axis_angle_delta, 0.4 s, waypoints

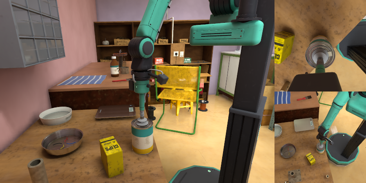R 168 474 102, 0 0 -100, 0 -100 0, 40. Camera -176 886 397, 63 -72 -30, -76 -66 -3

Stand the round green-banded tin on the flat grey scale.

position: 0.0 -0.1 -0.2; rotation: -0.89 0.42 -0.17 0.1; gripper: 0.0
